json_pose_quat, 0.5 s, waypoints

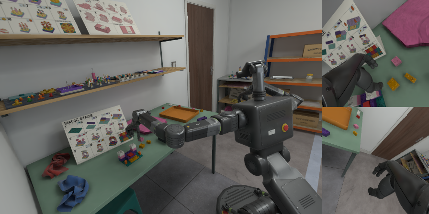R 449 -300 133, 0 0 -100, 100 0 0, 44, tips 15 17 125, 24 76 125, 6 76 125, -10 40 66, -21 39 60. L 447 701 88, 0 -1 -100, -87 -50 1, 52, tips 15 -13 124, 23 -79 125, 7 -80 125, -10 -41 61, -22 -40 55. Base. Camera -548 819 648, 89 -30 -34, -35 -93 -9
{"right": {"position": [0.449, -0.300, 0.133], "rotation": [0.002, 0.708, 0.706, 0.000], "gripper": 0.044, "thumb": [0.015, 0.017, 0.125], "index": [0.024, 0.076, 0.125], "middle": [0.006, 0.076, 0.125], "ring": [-0.010, 0.040, 0.066], "little": [-0.021, 0.039, 0.060]}, "left": {"position": [0.447, 0.701, 0.088], "rotation": [0.006, 0.865, -0.502, 0.003], "gripper": 0.052, "thumb": [0.015, -0.013, 0.124], "index": [0.023, -0.079, 0.125], "middle": [0.007, -0.080, 0.125], "ring": [-0.010, -0.041, 0.061], "little": [-0.022, -0.040, 0.055]}, "base": [0.000, 0.000, 0.000]}

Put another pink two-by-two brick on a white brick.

{"right": {"position": [0.450, -0.300, 0.133], "index": [0.023, 0.076, 0.125], "little": [-0.021, 0.039, 0.059]}, "left": {"position": [0.521, 0.656, 0.054], "rotation": [0.003, 0.888, -0.460, 0.002], "gripper": 0.053, "thumb": [0.015, -0.012, 0.124], "index": [0.023, -0.080, 0.126], "middle": [0.007, -0.081, 0.125], "ring": [-0.010, -0.041, 0.065], "little": [-0.022, -0.040, 0.059]}}
